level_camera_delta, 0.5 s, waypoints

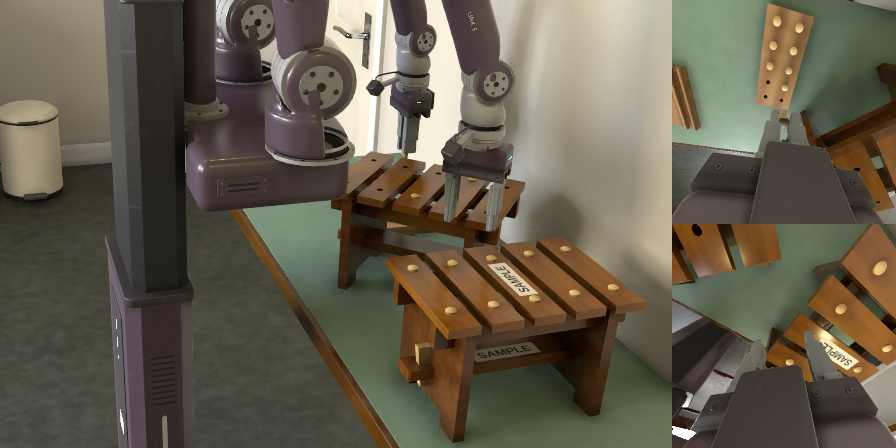R 239 590 1325, 0 100 1, 91 0 -42, 56. L 177 650 1804, 0 100 1, 33 0 -94, 14. Base. Camera 842, 2 42 91, 100 -5 0

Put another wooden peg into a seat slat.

R500500500500500501500 L531443393499500500486 B500500500
